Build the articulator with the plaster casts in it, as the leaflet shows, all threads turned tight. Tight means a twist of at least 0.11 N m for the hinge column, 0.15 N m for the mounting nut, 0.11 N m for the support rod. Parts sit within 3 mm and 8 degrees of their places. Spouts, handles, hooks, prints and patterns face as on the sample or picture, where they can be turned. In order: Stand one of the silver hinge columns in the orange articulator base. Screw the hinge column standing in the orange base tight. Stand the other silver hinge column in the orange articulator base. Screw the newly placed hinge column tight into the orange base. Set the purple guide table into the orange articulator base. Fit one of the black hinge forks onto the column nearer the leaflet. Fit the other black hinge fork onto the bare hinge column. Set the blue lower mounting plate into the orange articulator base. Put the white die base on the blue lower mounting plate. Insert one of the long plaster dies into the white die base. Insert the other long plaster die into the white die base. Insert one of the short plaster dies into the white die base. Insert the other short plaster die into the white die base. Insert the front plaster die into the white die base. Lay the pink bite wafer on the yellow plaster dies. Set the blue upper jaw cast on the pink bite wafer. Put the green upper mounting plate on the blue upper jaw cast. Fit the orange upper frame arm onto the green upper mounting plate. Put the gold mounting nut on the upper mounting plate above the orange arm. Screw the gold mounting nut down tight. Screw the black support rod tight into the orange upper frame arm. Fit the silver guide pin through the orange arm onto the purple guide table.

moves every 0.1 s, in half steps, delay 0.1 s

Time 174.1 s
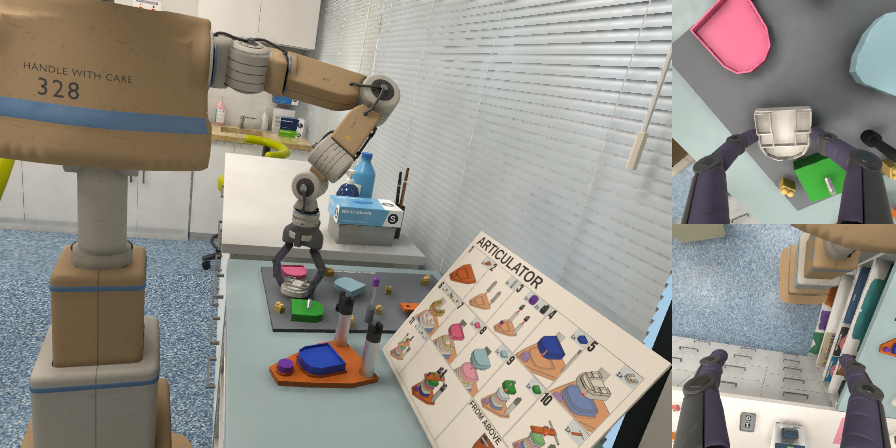C517 R362520419500600500594500533126t500426646i500574647e308451425 L495617502500600500596500472056t500537646i500464647e524511533

L479446445500516500500t500486497
L475458418500524498500
L476470396500532498500t500485497i500522495
L482476382500536500500i500523495
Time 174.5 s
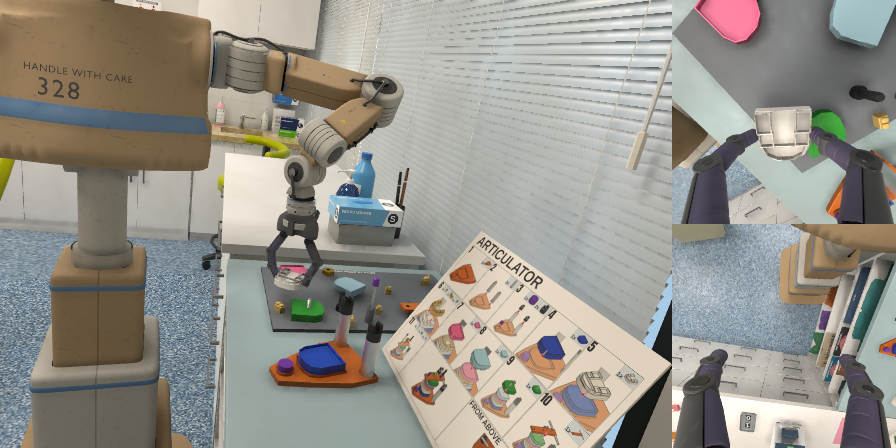C517 R362520419500600500594500533126t500426646i500574647e308451425 L491607489500600500591500459056t500537646i500464647e525510524

L495480384500536500500
L508484384500538500500e480488407
L523488386500540500500e479484418
L537494392500538500500e477488430
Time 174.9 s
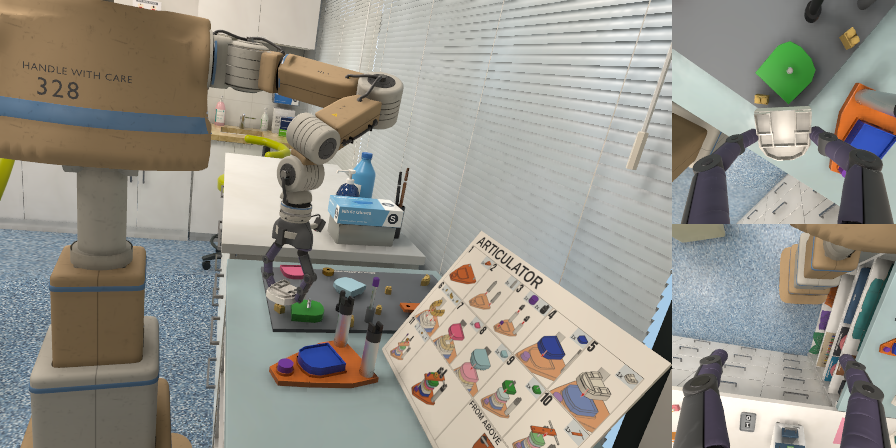C517 R362520419500600500594500533126t500426646i500574647e308451425 L491604465500600501578501437056t500537646i500464647e523509502

L550500398498536500500e476496438
L559506403498536498500e474500442
L564512418498532498500e473506448
L562518432498528498500e471510448
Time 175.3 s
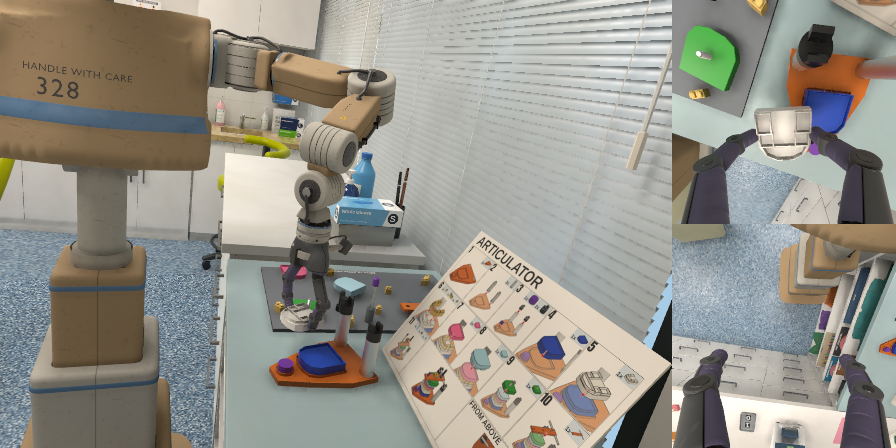C517 R362520419500600500594500533126t500426646i500574647e308451425 L502605444500600501559501419056t500537646i500464647e518508489

L549522452498520498500
L532526474498512498500
L515520490
L504510501
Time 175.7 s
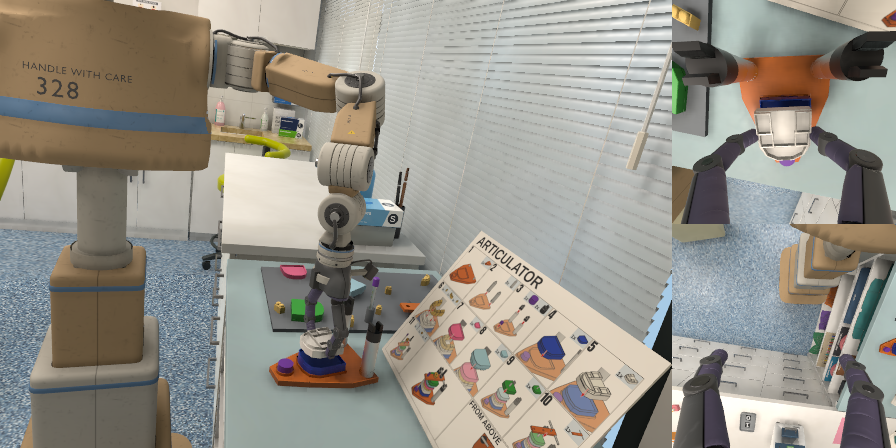C517 R362520418500600500594500533126t500426646i500574647e308451425 L511610435500600501548501412056t500537646i500464647e513510480

hold
hold
L498496502498500500500
hold
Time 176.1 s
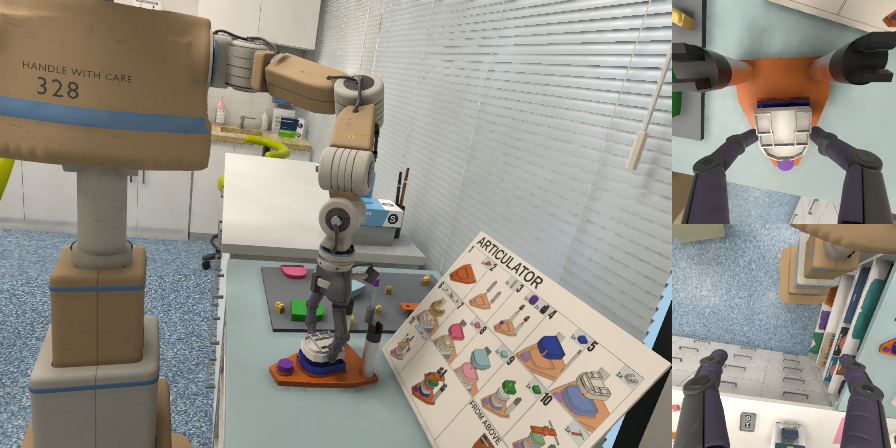C517 R362520419500600500594500533126t500426646i500574647e308451425 L511611435500600501548500412056t500537646i500464647e512511480

hold
L498504502502502498500
L498512502
L498512502502502498500
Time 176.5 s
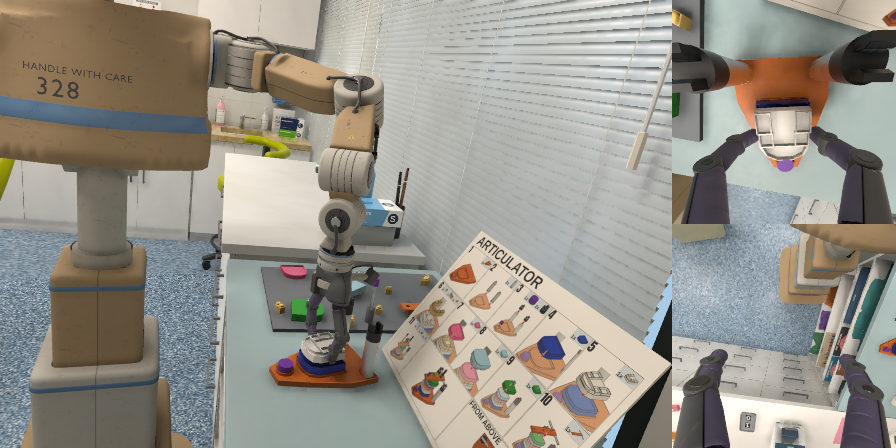C517 R362520419500600500594500533126t500426646i500574647e308451425 L511612435501600501547501412056t500537646i500464647e512511480

L497508504
L498504502
L500502502
L498500502
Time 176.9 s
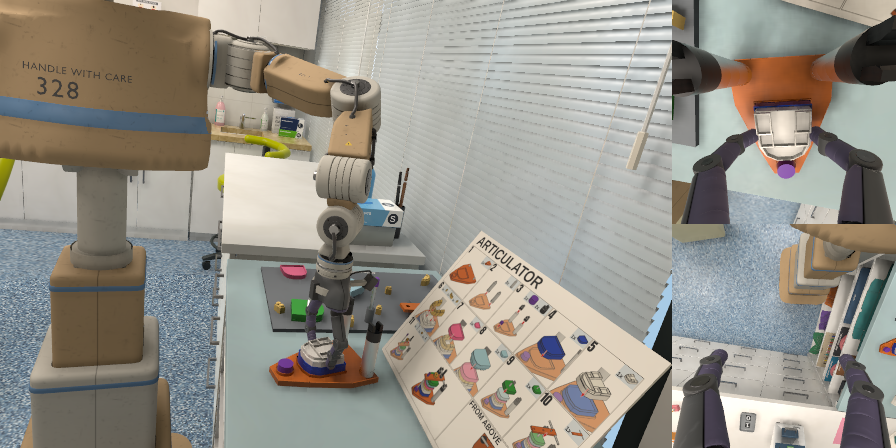C517 R362520419500600500594500533126t500426646i500574647e308451425 L512615435501600501547501412056t500537646i500464647e511513479

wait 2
Lt500492499i500512498
L498496502t500499500i500500501
Lt500502500i500498500
L498494502t500504500i500496500
L498484502t500506500i500495500
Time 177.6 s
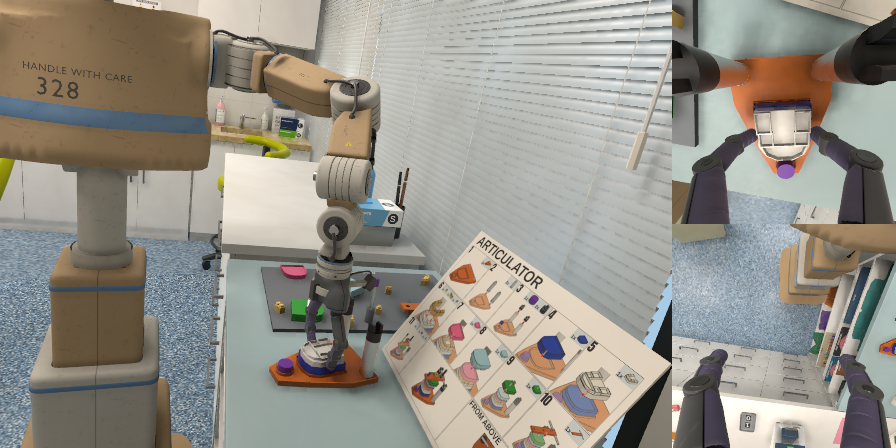C517 R362520419500600500594500533126t500426646i500574647e308451425 L512615435501600502547501412060t500538646i500462647e511513478

L499470504500498500500t500506500i500495500
L501446510500494500500t500503500i500497500
L504428519500488500500
L510420534500476500500
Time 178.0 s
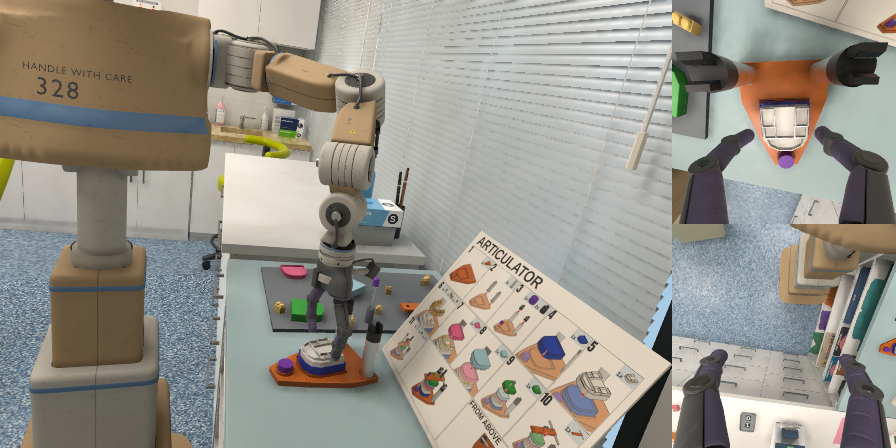C517 R362520418500600500594500533126t500426646i500574647e308451425 L512607436501600501550501413070t500544646i500457647e513510480

L515422551500464500500
L519436565500454500500
Re504502499 L522448574500446502500e529470568
L524466578500442502500e525476572
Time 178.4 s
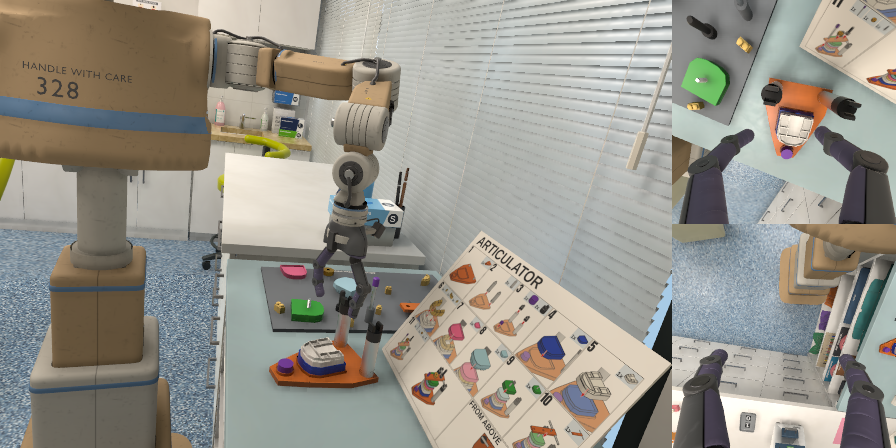C517 R362520419500600500594500533126t500426646i500574647e308451425 L516593446501600500571499429070t500544646i500457647e520503492

L526482580500442502500e520486573
L526498578502442500500e517506569
L524512578502442500500e515514571
L522528574500446500500
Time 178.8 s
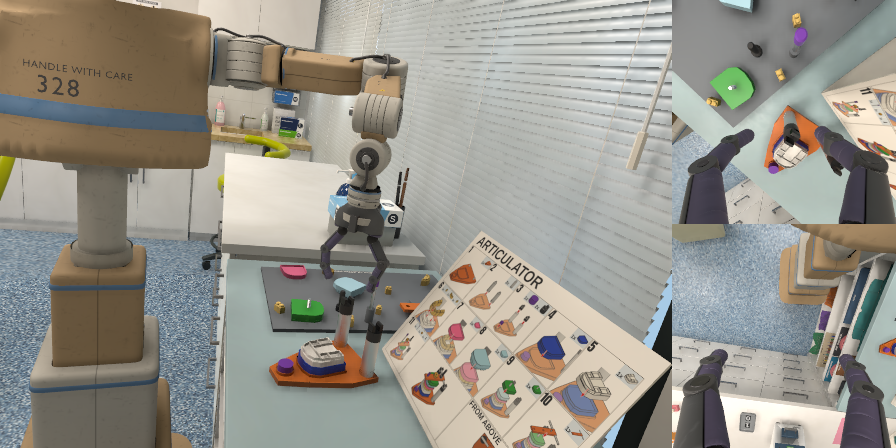C517 R362520419500600500594500533126t500426646i500574647e308450424 L521591460500600500591500459070t500544646i500457647e524500508

L521542567500450500500
L515556552500462500500
L509562538500474500500
L504550519500486500500
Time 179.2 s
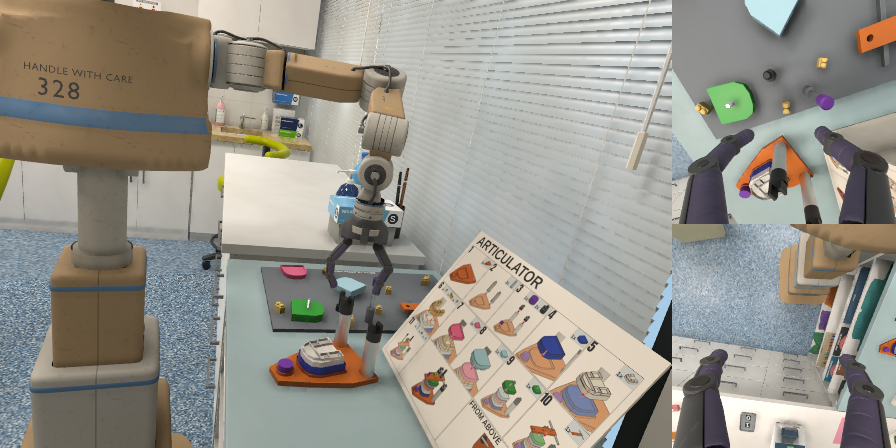C517 R362520419500600500594500533126t500426646i500574647e308451425 L526601474500600500600500495070t500544646i500457647e526504520

L501534508
L497516504498498498500
L497504504
hold
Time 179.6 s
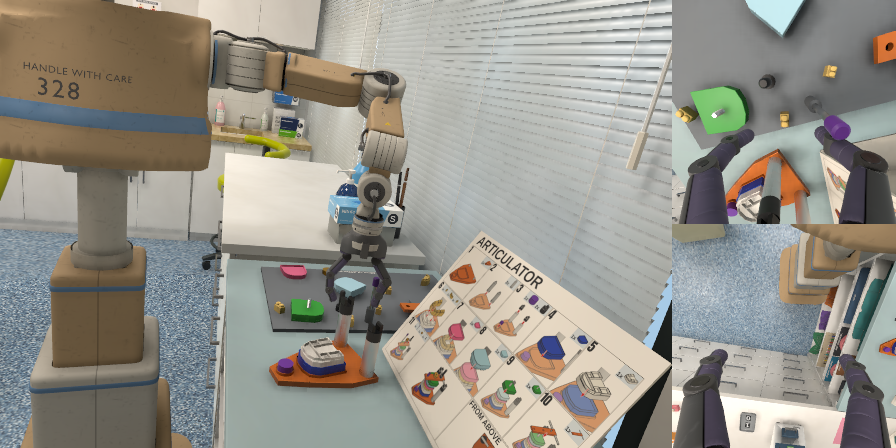C517 R362520418500600500594500533126t500426646i500574647e308451425 L526608476500600500600500500070t500544646i500457647e525507520

hold
L498500502t500494500i500506500
L498504500t500488500i500512500
L498508500t500488500
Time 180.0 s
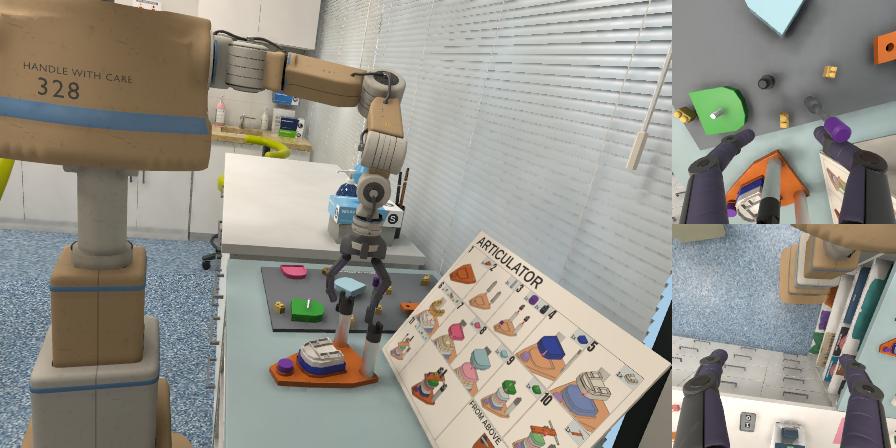C517 R362520419500600500594500533126t500426646i500574647e308451425 L526608476500600500600500500069t500543646i500458647e525507520

L498510502500502500500t500488500i500512500
L498514502t500488500i500513500
L498514502500500500500t500497500i500505499
L498516502t500487496i500520494
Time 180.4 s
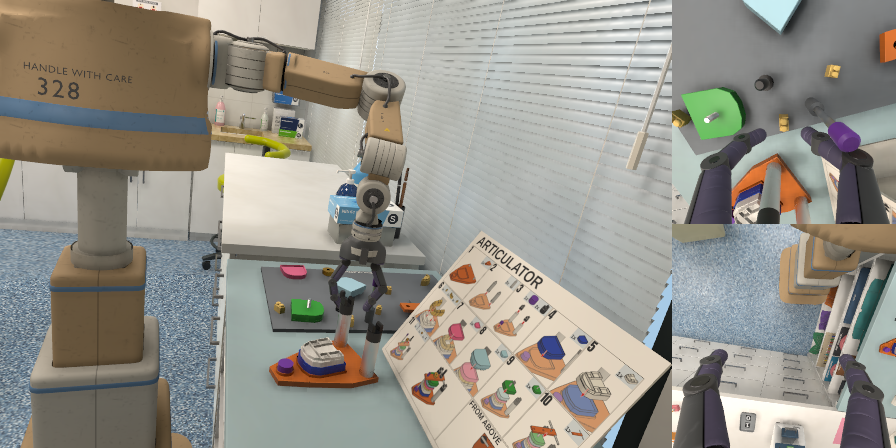C517 R362520419500600500594500533126t500426646i500574647e308451425 L527612476500600500600500499035t500526646i500474647e525508519

L498516502t500496499i500506498
L498514502t500485496i500521493
L496514501t500502502i500496503
L496512499t500494499i500509498
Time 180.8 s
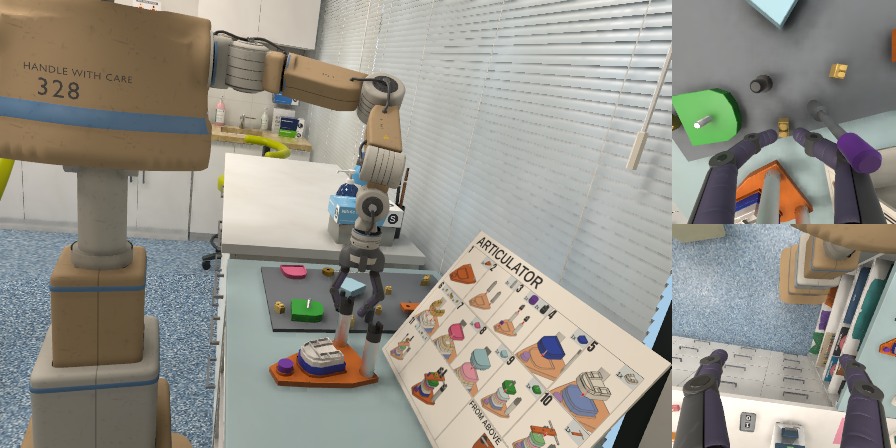C517 R362520419500600500594500533126t500426646i500574647e308451425 L527615476500600500600500499011t500516643i500488643e525510517

L498510500t500506503i500490504
L498508502
L498506502
L498504502
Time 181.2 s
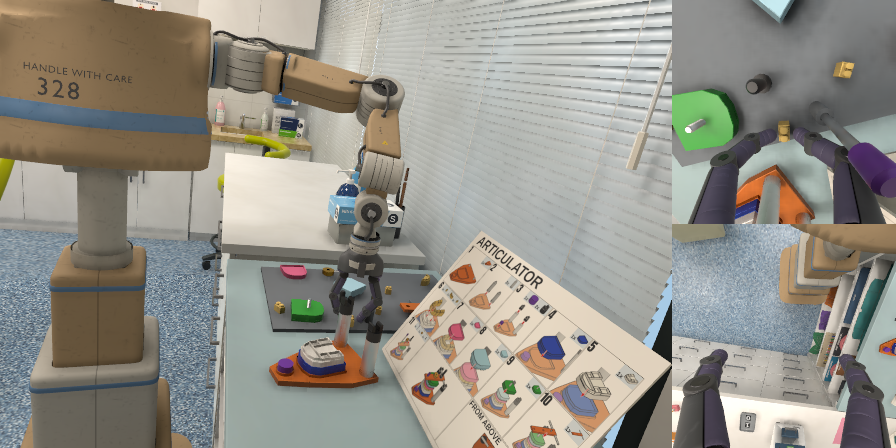C517 R362520419500600500594500533126t500426646i500574647e308451425 L527618476500600500600500499018t500519646i500484645e525511516

hold
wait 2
Lt500494500i500504500
hold
Lt500494500i500504500
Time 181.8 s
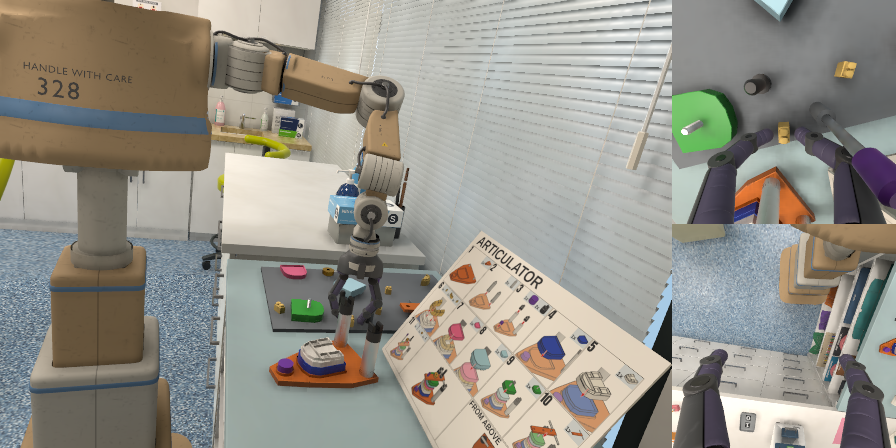C517 R362520419500600500594500533126t500426646i500574647e308451425 L527619476500600500600500499023t500520646i500480646e525512516

Lt500494500i500505500
hold
Li500504500
Lt500494497i500508497
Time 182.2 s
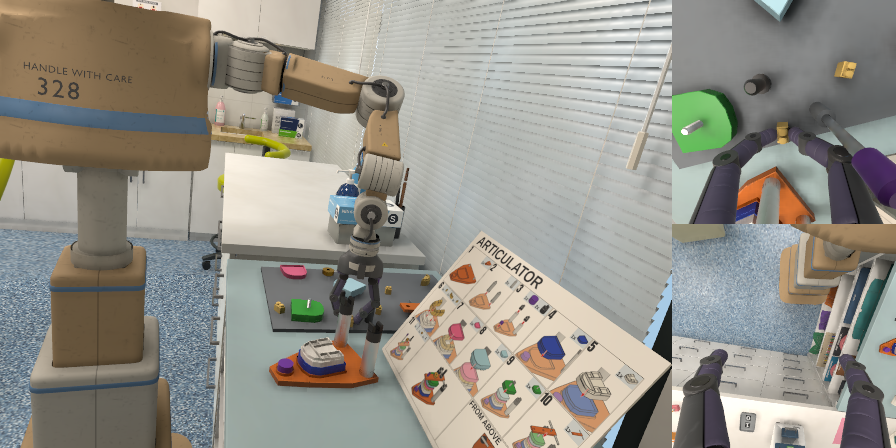C517 R362520419500600500594500533126t500426646i500574647e308451425 L527619476500600500600500499011t500512647i500485647e525512516

Lt500484492i500523489
Lt500476486i500534479
Lt500478488i500532481
Lt500478488i500532481
Lt500477487i500535479
